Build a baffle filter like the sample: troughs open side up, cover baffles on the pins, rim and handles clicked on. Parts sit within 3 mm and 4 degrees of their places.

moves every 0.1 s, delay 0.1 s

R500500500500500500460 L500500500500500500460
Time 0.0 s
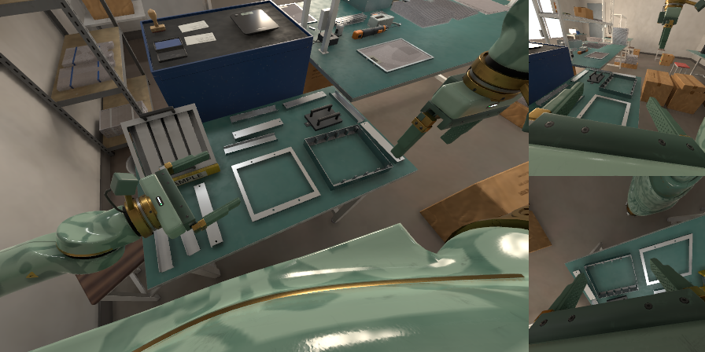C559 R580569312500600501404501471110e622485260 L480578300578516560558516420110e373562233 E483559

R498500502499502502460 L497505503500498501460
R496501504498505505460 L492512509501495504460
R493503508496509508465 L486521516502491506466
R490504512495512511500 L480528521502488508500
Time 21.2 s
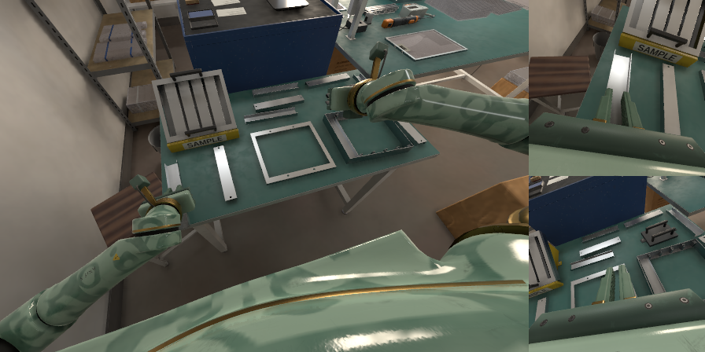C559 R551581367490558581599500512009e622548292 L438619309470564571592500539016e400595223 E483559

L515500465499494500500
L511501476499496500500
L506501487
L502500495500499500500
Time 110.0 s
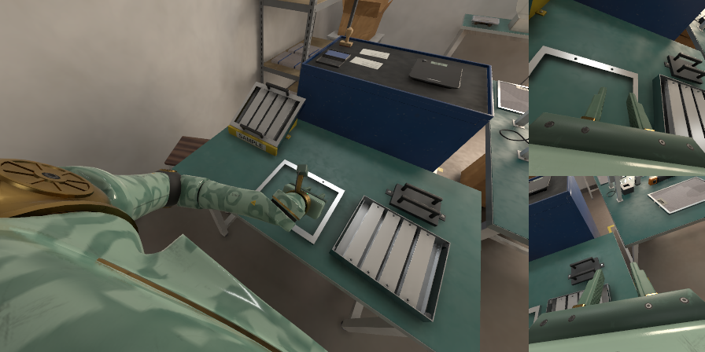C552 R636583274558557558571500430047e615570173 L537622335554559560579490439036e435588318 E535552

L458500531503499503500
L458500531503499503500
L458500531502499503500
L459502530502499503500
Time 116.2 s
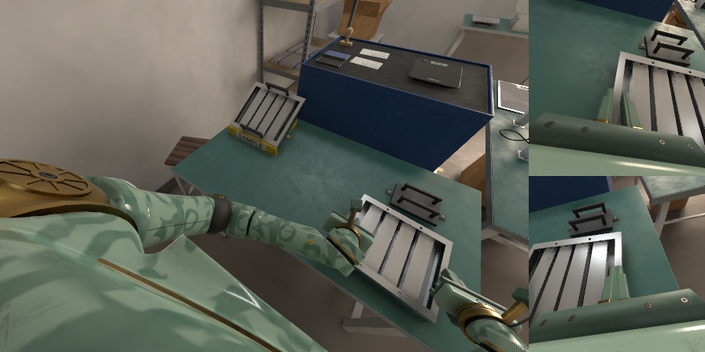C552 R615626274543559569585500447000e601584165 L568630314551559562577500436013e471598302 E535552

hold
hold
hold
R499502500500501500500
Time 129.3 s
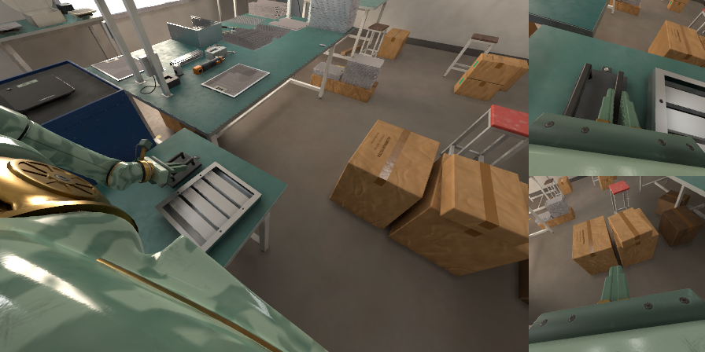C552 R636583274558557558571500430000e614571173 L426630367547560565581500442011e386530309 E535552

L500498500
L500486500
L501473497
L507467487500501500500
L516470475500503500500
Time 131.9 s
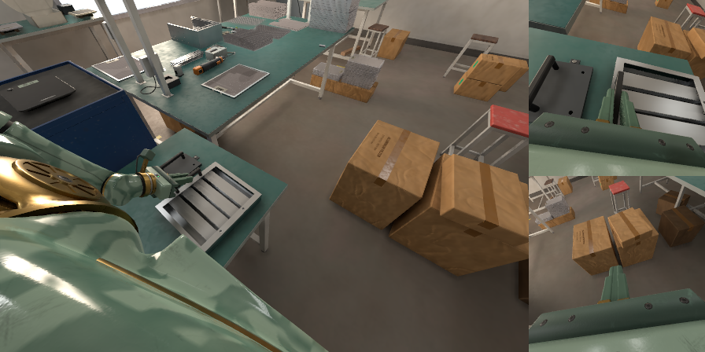C552 R636583274558557558571500430000e614571173 L437624350552559562576500435011e385524307 E535552

L500513500
L500501501500500500500
L500501501499500500500
hold
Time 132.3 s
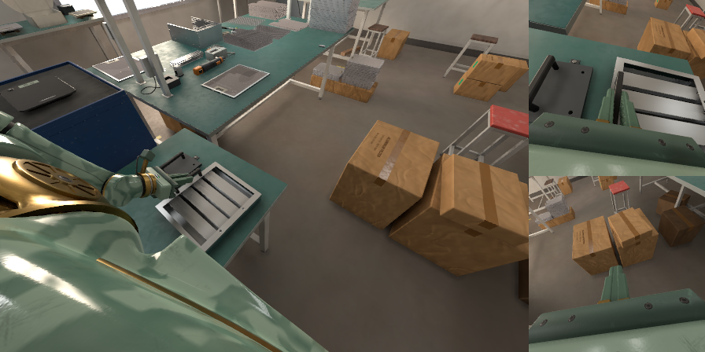C552 R636584274558557558571500430000e614571173 L437624349552559562576501435011e385524306 E535552

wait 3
L500500500
L500499500
L500498500
hold
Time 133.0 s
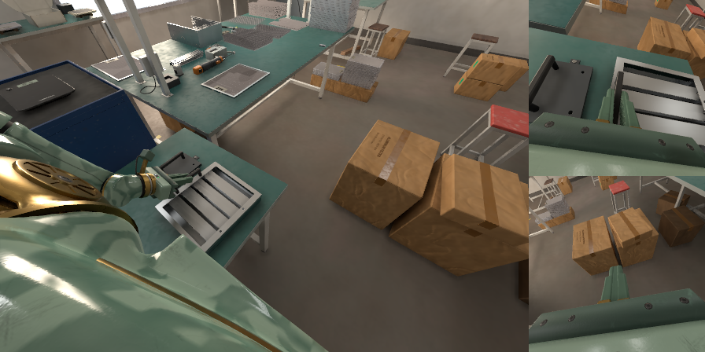C552 R636583274558557558571500430000e614571173 L438624349552559562576501435011e385524306 E535552

L500498500499500500500
hold
L500498500
hold
L500499499500500500500
hold
hold
hold
L500499499
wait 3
L500499499500500500519
hold
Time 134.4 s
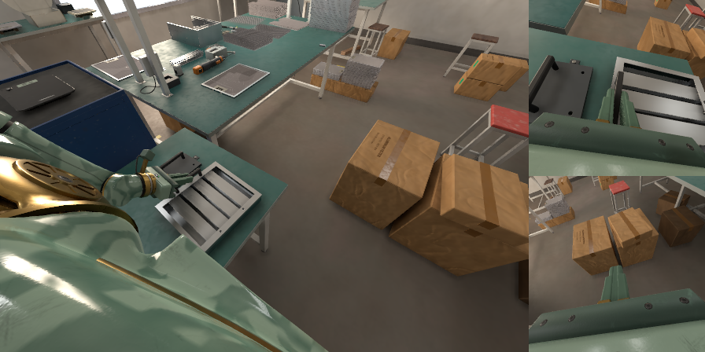C552 R636583274558557558571500430000e614571173 L438624349552559562576501435011e385524306 E535552

hold
hold
hold
L499491500499499500500
L499477500499499500506
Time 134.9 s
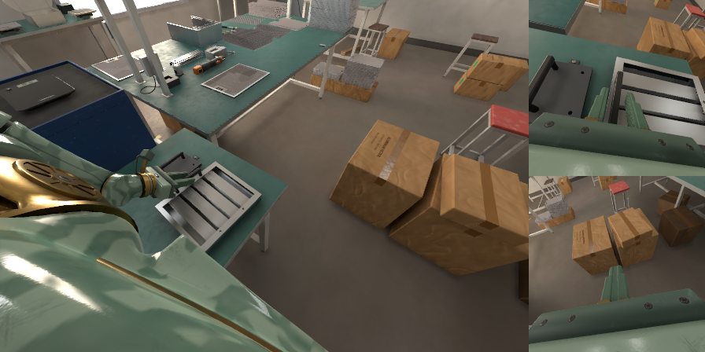C552 R636583274558557558571500430000e614571173 L438624349552559561576500435030e385523306 E535552

L494469507
L484470517500499500500
L474480528500498500500
L469492535500497499500
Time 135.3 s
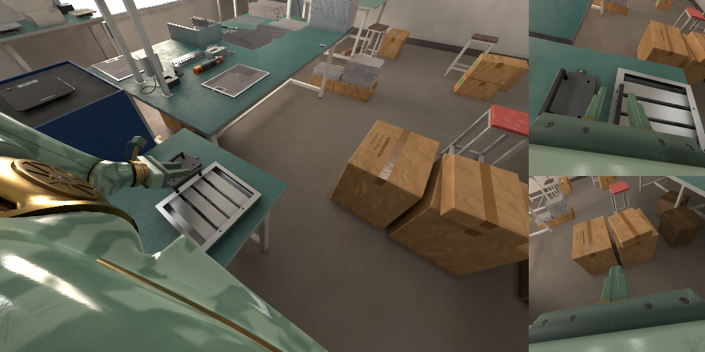C552 R636583274558557558571500430000e614571173 L434613353551560562577500436036e385513302 E535552

L466498539500496499500
L465501539501496500500
L469507533501497500500
L476516526500497500500
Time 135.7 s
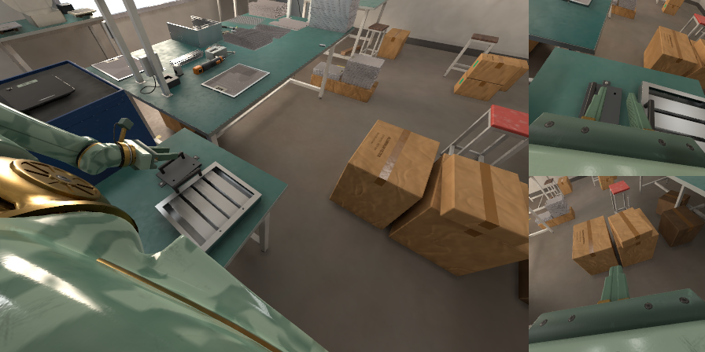C552 R636583274558557558571500430000e614571173 L421612368549560564580500440036e385514303 E535552

L485521516500498500500
L493521507
L498515502
L499507500
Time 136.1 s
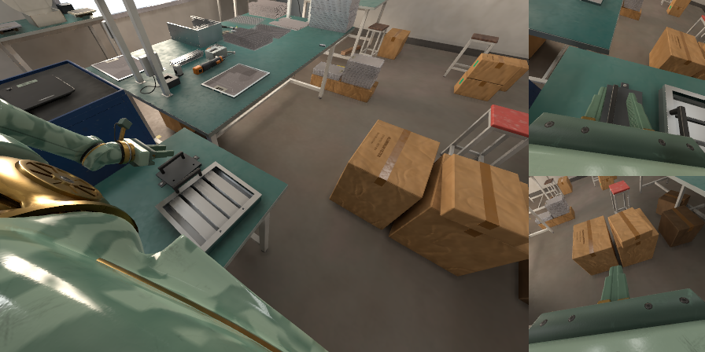C552 R636583274558557558571500430000e614571173 L414620376547559565581499441036e386523307 E535552

hold
hold
L500501499
L501510499
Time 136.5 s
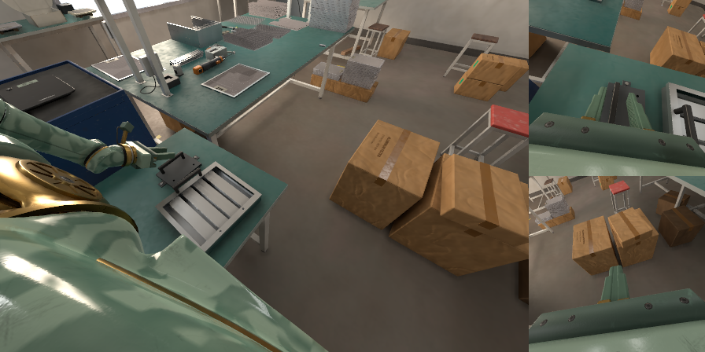C552 R636583274558557558571500430000e614571173 L414621376547559565581500442036e386524307 E535552

L501519499
L501522499
L500518499
L500510499
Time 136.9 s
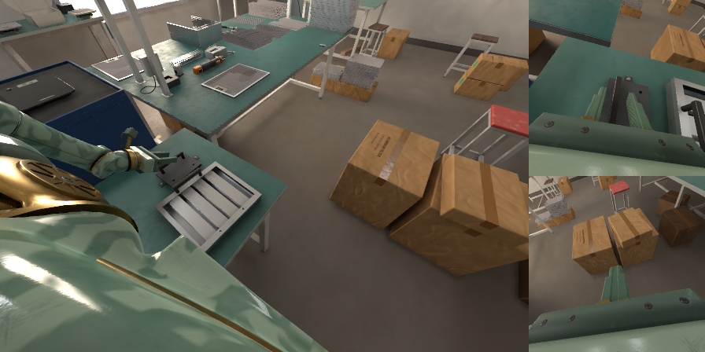C552 R636583274558557558571500430000e614571173 L414628376547559565581500442036e387531309 E535552

hold
L500500500
L500500500500500500464
hold
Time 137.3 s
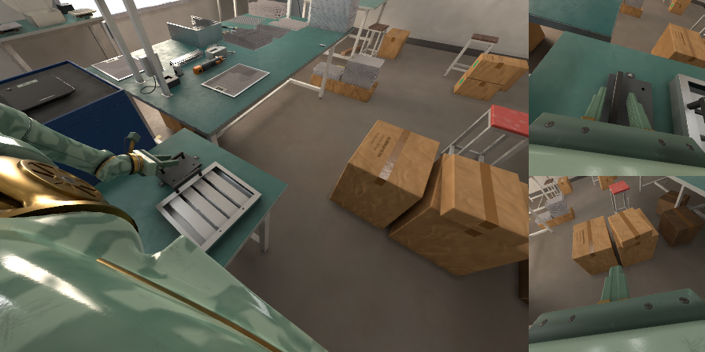C552 R636583274558557558571500430000e614571173 L414630375547559565581500442036e387532310 E535552

hold
hold
L500497500
L500485500
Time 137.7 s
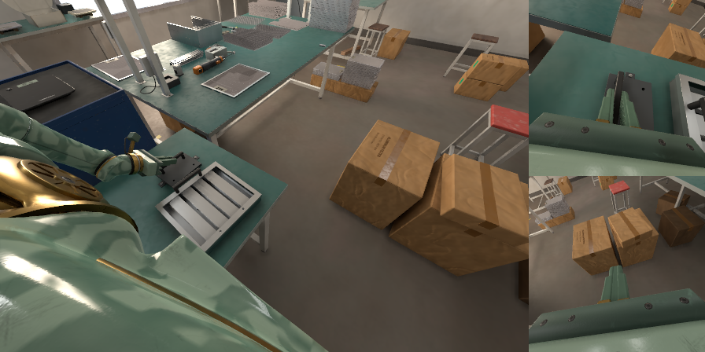C552 R636583274558557558571500430000e614571173 L414630376547559565581500442011e387531310 E535552

L500471499
L502458498
L507452498
L522458495500502499500
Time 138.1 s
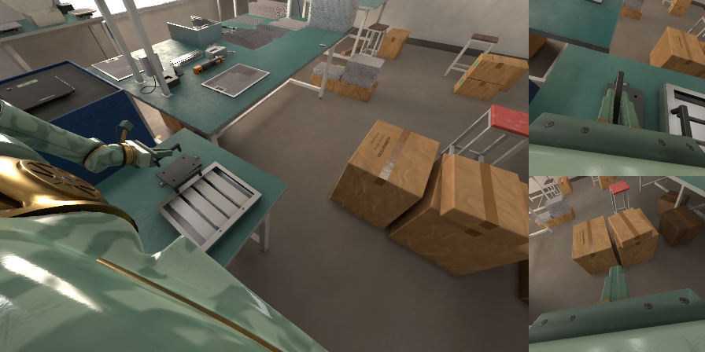C552 R636583274558557558571500430000e614571173 L415614375547559565581500442011e386518305 E535552

L537469491500504499500
L548483488500506500500
L552494487500506500500
L554499486500506500500
